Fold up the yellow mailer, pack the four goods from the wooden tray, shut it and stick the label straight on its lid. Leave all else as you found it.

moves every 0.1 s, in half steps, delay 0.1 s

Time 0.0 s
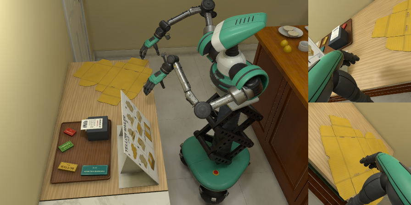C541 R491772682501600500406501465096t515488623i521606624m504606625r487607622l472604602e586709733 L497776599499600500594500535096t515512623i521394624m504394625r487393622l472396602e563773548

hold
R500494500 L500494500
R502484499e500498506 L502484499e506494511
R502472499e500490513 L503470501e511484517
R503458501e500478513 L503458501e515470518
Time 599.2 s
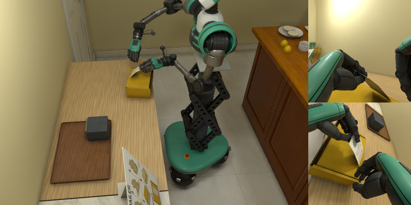C541 R468777677500600500471500404010t515534624i521559626m504559626r488560621l473562609e527720764 L476772650410540485520570568000t515455624i523450625m504450625r487453622l473451610e570771600

L506520500505494514500t506490496m501503498
L506520500501498508500
L508520499502498504500
L508520499502500502500
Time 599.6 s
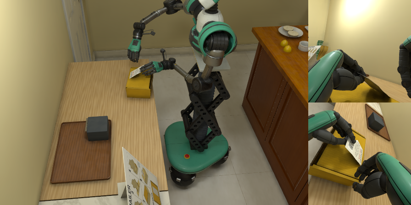C541 R468777677500600500471500404010t515534624i521559626m504559626r488560621l473562609e527720764 L477776650407531482510569571000t514455624i521449625m504450625r487453622l473451610e568770604

L510518499
L510516499500500500500
L510514499
L506512498
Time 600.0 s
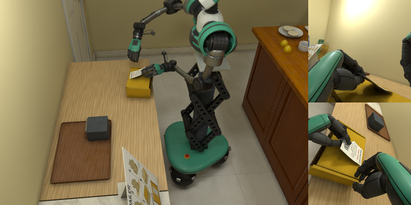C541 R468777677500600500471500404010t515534624i521559626m504559626r488560621l473562609e527720764 L479780649406530483509569572000t514455624i521449625m504450625r487453622l473451610e570770604

hold
hold
L500500500
hold
hold
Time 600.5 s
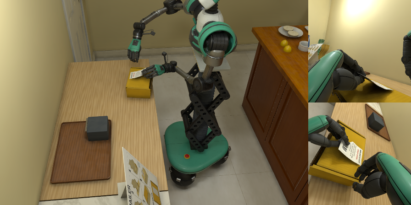C541 R468777677500600500471500404010t515534624i521559626m504559626r488560621l473562609e527720764 L480781649406531483509569572000t514455624i521449625m504450625r487453622l473451610e570771604

hold
L502498500
hold
hold
hold
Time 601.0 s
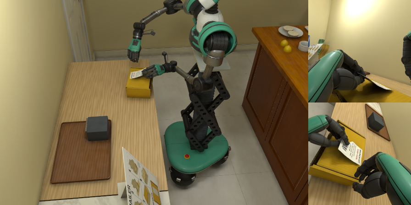C541 R468777677500600500471500404010t515534624i521559626m504559626r488560621l473562609e527720764 L480781649406531483509569572000t514455624i521449625m504450625r487453622l473451610e570771604

R492500469500494500500 L502500498502502500500
R483500438500486498500 L504500498502504500500
R478500422500482500500 L504500496504506500500t507489496i499512495
R478502424500484500500 L502498496504506500500
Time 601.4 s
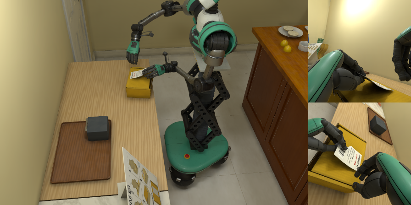C541 R466777669501600500478500402010t515534624i521559626m504559626r488560621l473562609e522722759 L481781649406531485511568572000t514455624i521449625m504450625r487453622l473451610e571771603

R480502428500484500500e455506438 L502500498504506500500
R483502432500486500500 L504498500504504500500
R488508447500490502500
R497518466500494502500
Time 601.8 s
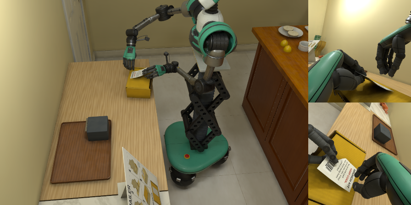C541 R462777653501600500489500401010t515534624i521559626m504559626r488560621l473562609e513724746 L481781649406531489513566574000t515455624i523449625m504450625r487453622l473451610e572771600

R500524478 L500500500
R501524484
R501516492
hold
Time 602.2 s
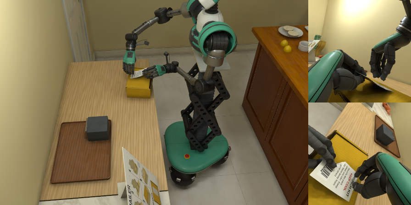C541 R462782649500600500490500400010t515534624i521559626m504559626r488560621l473562609e511726740 L481781649406531489513566574000t515455624i523449625m504450625r487453622l473451610e572771600

hold
hold
R500508504498500500500
R500514506
R500514506498500500500
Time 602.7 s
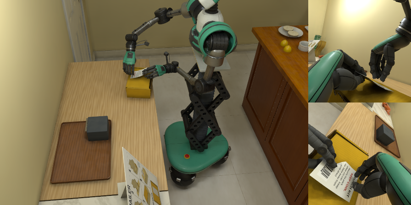C541 R462783649500600500490500400010t515534624i521559626m504559626r488560621l473562609e511727740 L481781649406531489513566574000t515455624i523449625m504450625r487453622l473451610e572771600

R500510504
R500510502
R500510500
R500510500
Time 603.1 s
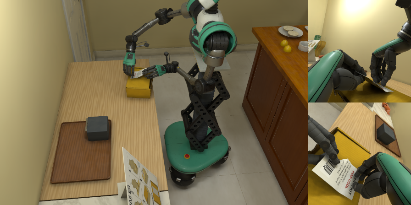C541 R462786650500600499490499400010t515534624i521559626m504559626r488560621l473562609e512728740 L481781649406531489513566574000t515455624i523449625m504450625r487453622l473451610e572771600

R500508500
R502510502 Lt508488495i497513494
Lt508485494i497514493
Lt508483492i497516492m500504498
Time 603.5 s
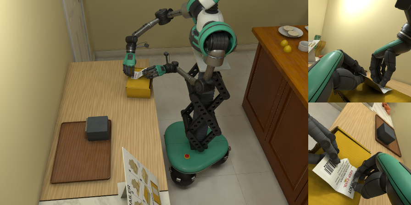C541 R462787650500600499490499400010t516534624i521559626m504559626r488560621l473562609e512729740 L481781649406531489513566574000t515455624i522449625m504450625r487453622l473451610e572771600

R500508500t499500501 Lt509482492
hold
Ri500501500
R502508502
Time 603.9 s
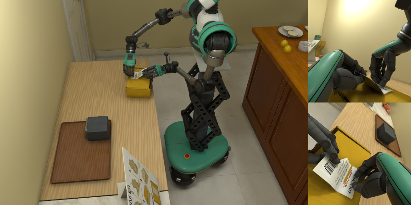C541 R462787650500600499490499400010t516535624i521559626m504559625r488560621l473562609e512729740 L481781649406531489513566574000t515454623i523449625m504450625r487453622l473451610e572771600

R501510508502500500500t498499500
R501508514504500500500i500499500
R501508518506500500500i500499500
R502508520506500498500t498496501
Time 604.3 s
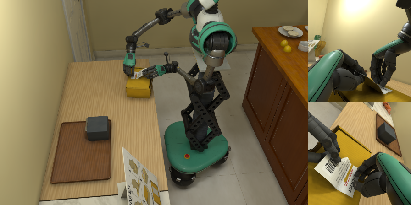C541 R462787651500600500491500400009t515536624i521561626m504559625r488560621l473562609e512728741 L481781649406531489513566574000t515455623i523449625m504450625r487453622l473451610e572771600

R508508519506500498500t500498500
R513510513t501500500i500497499
R518510505 Lt510483492i497517491
R520508502 Lt507489496i497512495m500502499
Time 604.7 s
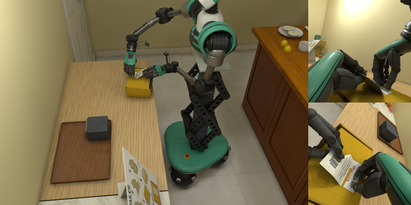C541 R463787654500600502490502400011t514533625i521560626m504559625r488560621l473562609e513728743 L481781649406531489513566574000t515454623i523449625m504450625r487453622l473451610e572771600

R516508501i500499500 Lt508488496
L498502500500500498500t509487494m501504498
Lt509485493i499515493m501505497
Rt501500500 Lt509484493
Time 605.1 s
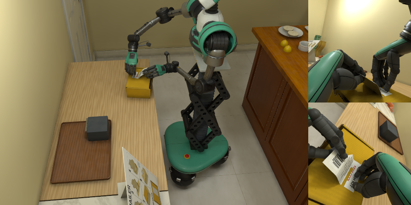C541 R465787654499600503490503401010t514534625i521559625m504560625r488560621l473562609e513728744 L482781649406531489513566574000t514454623i521448626m504449625r487453622l473451610e572771600

Li497517491
R508508501i500501500 Li493519491m500503499
Lt505491497i494515493m500501500
R502506500498496498500 Lt507489495i497515493
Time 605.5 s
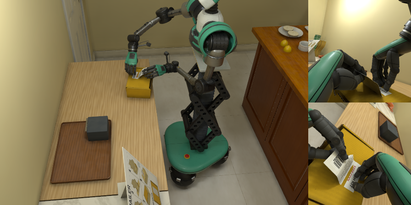C541 R465787654499600503490503401010t515534624i521558625m504559625r488560621l473562609e513728744 L481781649406531489513566574000t515452623i522447626m504451624r487453622l473451610e572771600

R496504502494494500500m501500500 L498502498t507487494i496516492m500502499
R492502501494494500500 Lt507486493i495519490
R490502501498492500500 Li498517493
R490502497500492500500 Lt506491497i497513495m501501500
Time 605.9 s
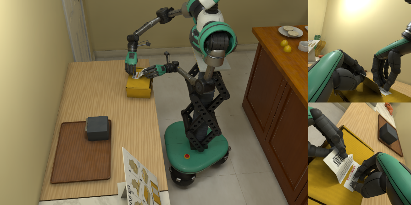C541 R464787654500600500493500400010t517534624i521559625m504559625r488560621l473562609e514728744 L482781649406531489513566574000t515453623i523448625m504451624r487453622l473451610e572771600

R490502497500492500500m499500500 Lt507489496i498514494m501501499
R492502499500492500500t498500500 Lt507487495i498516493m501502499
R492502499500492500500 Lt507485494i497517492
Rt497499500 Lt506489495i496517491m500502499
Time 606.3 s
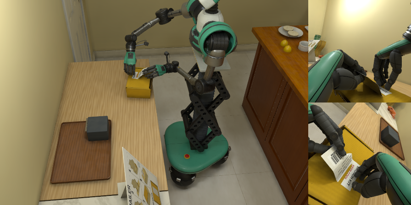C541 R462787654500600500499500400010t517535624i521559625m504560625r488560621l473562609e513728742 L481781649406531489513566574000t516453623i524448626m504451624r487453622l473451610e572771600

Lt505492496i494514493m500501499
Li497513494
Lt508488496
Rt500497500i500503500m500502500r500503500l500502500 Lt507490496i501513495m500500501
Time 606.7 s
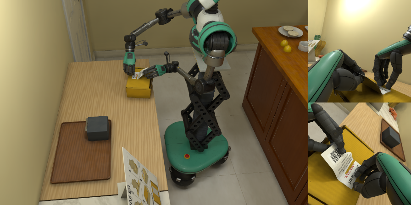C541 R462787654500600500501500400010t514535624i521559625m504559625r488560621l473562609e512729741 L481781649406531489513566574000t514454623i518446626m504451624r487453622l473451610e572771600

R500496500500504500500t500496500 Lt507490497
R502490500500508500500t501495500i500504501m500503500l500503500
R502488496500518500500t501492500i500506500m500506500r500506500l500506500 Lt507490496i500514494m500500499
R505490492500524500500t502494500i500503500m500503500r500503500l500503500e501488512 Lt507488495i500516494m500501499
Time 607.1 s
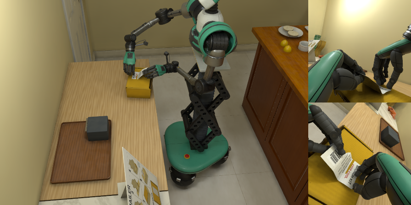C541 R462786654500600500498500400015t514531624i521562625m504562625r488562621l473564609e512728742 L481781649406531489513566574000t515453623i520446626m504451625r487453622l473451610e572771600

R507496489500526500500t503490500i500506500m500507500r500507500l500507500 Lt507490496i499515494
R507500487500524500500t504492500 Li498517493
R507506491500514498500i500504500 Lt506489495i497519491
R506508495t506497500 Lt506487494i497520490m501503498
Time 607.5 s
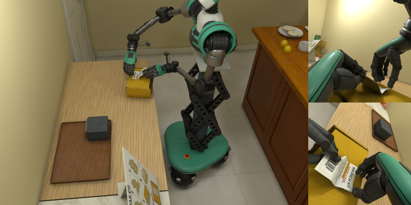C541 R462785652499600500481500402032t511521624i521568625m504569625r488569622l473571609e513727744 L481781649406531489513566574000t515453623i522446626m504450625r487453622l473451610e572771600

R502510498t507500501 Li495520490
R502510498t505502500i500499500 Lt506486494i497518491
R502510498t504513499i500495499m501497499
R504510498t504523496i500490498m501495499 Lt507486494i499518492
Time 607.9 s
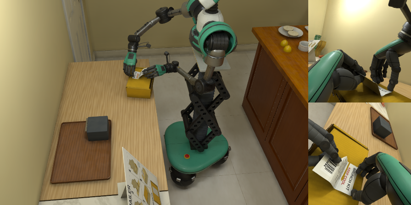C541 R463786652500600501479500402037t512518624i521570625m504570625r488570622l473573609e513727743 L481781649406531489513566574000t515453623i521446626m504450625r487453622l473451610e572771600

Rt505528493i499487497m500493498
R502508498t505518495i499492498m500497499
Rt504505499i500501500m499500500
Rt499481505i501514503m500507502 L496502500500500500500t508488496i502516494m500501500
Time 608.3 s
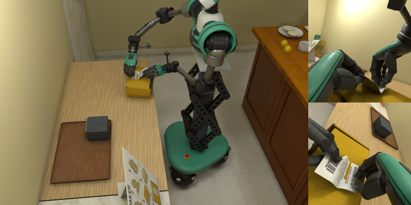C541 R463787651500600500479500402003t516543619i520558623m504564623r488570622l473573609e513728743 L482781649406531489513566574000t514453623i518445626m504450624r487453622l473451610e572771600

Rt499480506i501516504m500509503 Lt506490496i502515494
Ri501517503m500510503 Lt506488495i501516493
Rt500491502i501513502 L498500498t505492497i498516493
R500508500500502500500t499493501m500504501 L500500498500502500500
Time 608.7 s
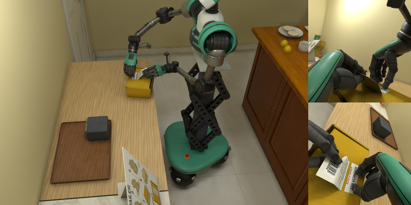C541 R463787651500600500479500402026t515528624i521569625m504570625r488570622l473573609e513728743 L481781649406531489513566574000t515453623i522447626m504450625r487453622l473451610e572771600

R500510502500504500500t499493501m500503501 L502500496500504500500
R502510502502506500500t499494501i500504501 L502502496500506500500
R502510502502506498500t499493501i499502501m500501501 L502502494t506489496i499516493
Ri499500501m500500501 L504500494500504498500t505490496i499515493m500499500
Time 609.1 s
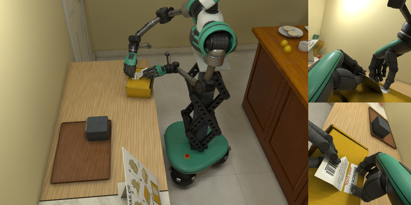C541 R463787651499600500476499403034t515525624i522575626m504573626r488570622l473573609e513728744 L482781649405531492515566574000t515454623i521447626m504451624r487453622l473451610e573771598

R500510502502504498500i499499500m500499500 L504500494500504500500
Ri499499499m500499500 L502500498500504500500t504488495i495515493m501500500
Ri499498499m500499500 Lt506485494i496516493m501502500
Rt500499500i500497499m500498500 Lt507483493i498518492
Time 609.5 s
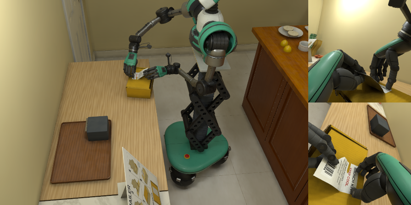C541 R463786651500600500474500404038t515520625i521574626m504572626r488570622l473573609e513728744 L482781648405531494517566573000t515455623i521448625m504450624r487453622l473451610e573771596

R500510504500500500500t501500500i500497500 Lt506489496i499514494m500501500
Rt500501500i500497500m500497500
Rt500502500i500498500
Lt506486494i498515493m500501499
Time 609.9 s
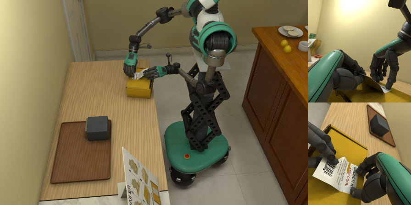C541 R463786651500600500474500404035t515521625i521571626m504571626r488570622l473573609e514728744 L483781648405532494518566573000t515455624i522448626m504450625r487453622l473451610e573771596

R500510502502502500500t500502500m500498499 L500498498500502500500t507477489i498520490m500504498
R500510502500504500500 L500498496500504500500t507476488i497521489
R502510502500504500500t500503499 L500500496500504500500t508473486i497522488m501505497
R502510500500504500500t499503499m500501500 L500500496t506478490i498518492m501504498
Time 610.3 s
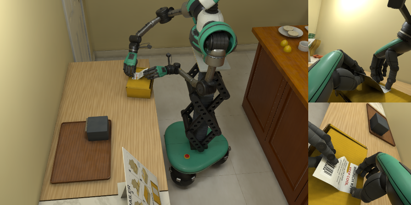C541 R463787651500600500472500404033t516522625i521570626m504569625r488570622l473573609e514728744 L482781648405532496519566573000t514455623i521448625m504451625r487453622l473451610e574771595

L500498496500502500500t502493497i499506497m500501499
L500496498t500501500i499499500m500499500r500499500l500499500
Lt499502500i499499500m499498500r500498500l500498500
Rt500503500 Lt500502500i499498500m500498500r500497500l500497500
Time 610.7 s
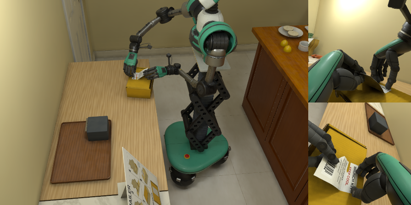C541 R463787651499600500470500405032t515523624i521570625m504570625r488570622l473573609e514728744 L482781647405532497520566573000t515455623i522447626m504451625r487453622l473451609e574771593

Lt500503500i499498500m500497500r500497500l500497500
Lt500506500i500495499m500493500r500493500l499493500
Rt500504500i501501500 Lt500514500i500487499m500488500r500487500l500489500
Lt501520500i500487499m500481500r500482501l500486500
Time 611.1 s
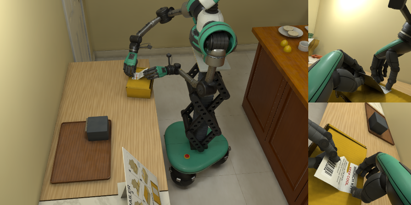C541 R463787651499600500470500405032t515523624i521570625m504570625r488570622l473573609e514728744 L482781647405532497520566573000t514458623i521444626m504447625r488449622l473446609e574771593

Lt502522500i500491500m500488500r500488500l500491500
Lt503518501m500495501r500493500l500492500
Lt501503501i500500501m500501501
Lt500495501
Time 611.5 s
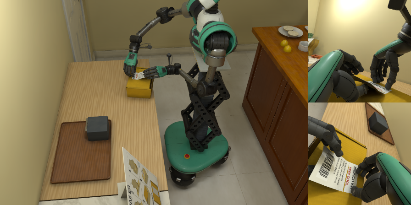C541 R463787651499600500470500405031t515524624i522570625m504570625r488570622l473573609e514728744 L483781647405532497520566572033t515479623i521432625m504431625r487433622l473433609e574771593

Ri499500500 Lt500485498i500504499m500502499
L496500498t502473492i499513496m500506497
Ri499500500 Lt500499500i500501500m500501500
Rt501502500 Lt500496500i500503500m500502500
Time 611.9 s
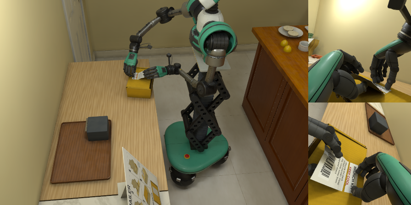C541 R463787651499600500470500404031t514524624i521570625m504570625r488570622l473573609e514728744 L482781647405532497520566573016t516466622i521437624m504434624r487432622l473430609e574771593

Lt500494499i500503499m500503500
Rt501501500 Lt501492498i500504499m500502499
Ri500499500 L502500500t500501500i500498500m500499500
L508500499t499507502i500499501m500501500r500508500l500508500
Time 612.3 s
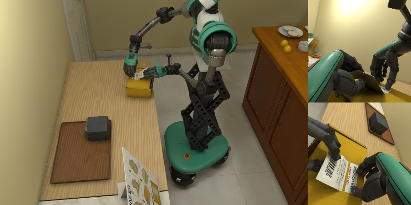C541 R463787651500600500470500404031t514524624i521570625m504570625r488570622l473573609e514728744 L482781647405532497520566573004t516458620i521442623m504437624r487432622l473430609e574771593

L512500499t499508503i500499501m500501501r500510499l500510500
Ri500500501 L514500499t500507502i500500501
Ri500500501 L514498499t501505502
Rt501501500 L514500497t501505501i500495501m500496501r500491500l500491500
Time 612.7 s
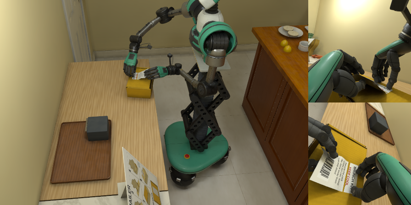C541 R463787651500600500470500404031t515524624i521569625m504570625r488570622l473573609e514728744 L485781647405532497520566573013t515466623i521440625m504437625r487441621l473439610e575771593

L512500499i500495500
L512500499t500503500i500495500m500496500
Ri500501500 L510498499t500502500
hold
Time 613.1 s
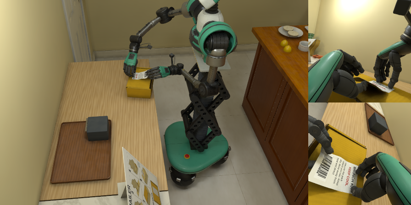C541 R463787651499600500470499404030t515524624i521569626m504570625r488570622l473573609e514728744 L488781647405532497520566573022t515471624i521435625m504434625r487432621l473430610e577771592

hold
Ri500502500
Lt500501500
L504500498
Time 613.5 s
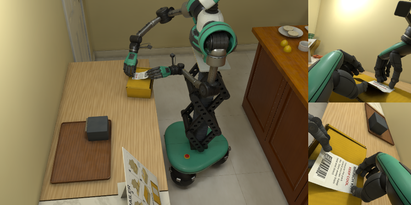C541 R463787651499600500470500404030t515524624i521569626m504570625r488570622l473573609e514728744 L488781646405532497520566573024t515472624i521434625m504433625r487432621l473430610e577771591

L512496497
L520494498t500499500
Rt501499501 L522494498t500501500i500499500
L522496498494506498500t500499500i500500501r500501500l500501500
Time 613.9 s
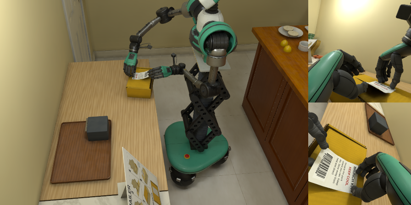C541 R463787651499600500470500404030t515525624i521570625m504570625r488570622l473573609e514728744 L491780646405532497520566573024t515472624i521434625m504433625r487432621l473430610e579771590

L520496496489512493500t500494499i500503500m500502500e505494462
Ri501501500 L518496495483518491500t500501500i501500500m501500500r500503500l500502500e504492450
Rt501498500 L516496497477522488500t501491498i500505498m500503499r500502500
L516498497475524488500t500501501i500501500m500502500l500502500
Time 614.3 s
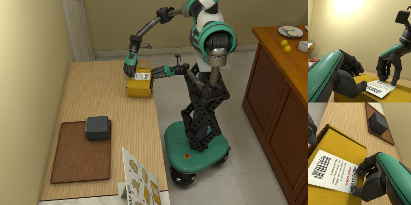C541 R463787651499600500470500404030t515525625i521570625m504570625r488570622l473573609e514728744 L496779646407536502528570565020t515469623i521435625m504434625r487433621l473431610e581770583

Ri500499500 L516498497475526488500t500495499i499503499m500501500r500502500l500502500
Ri499499500 L516498497475526486500t501487496i500508498m500503499r500503500l500503500
L516500499475524486500t500502501i500499501m500499501
Rt501498500 L516506501477524488500t500495499i500502500m500502500r500502500l500503500
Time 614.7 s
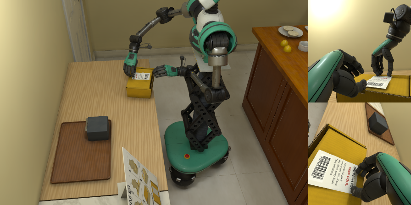C541 R463787651499600500470500404031t515524624i522570625m504570625r488570622l473573609e514728744 L500779646412546511546577545012t516464622i521439624m504436625r487436621l473433610e582766571

L514512505477524488500t499508503i500497502m500500501
L509518507475524488500t500503501r500502500
L507524511475524486500t501493498i500505499m500503499
L509528511475526486500t500502501i500501500m500501500r500502500l500501500
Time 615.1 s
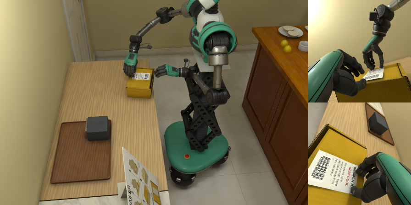C541 R463787651499600500471500404031t515523624i521570625m504570625r488570622l473573609e514728744 L503782647419556517559578521013t515466624i521438625m504437625r487438621l473436610e583762563

L509532513475526486500t500493498i500505498m500502499
L507530513477524486500t499504502i500500501m500501501r500501500l500502500
Rt501499501 L507530513477524488500t500499500i500501500m500501500r500501500
L505528512479522488500t501492497i500504499m500502499r500501500
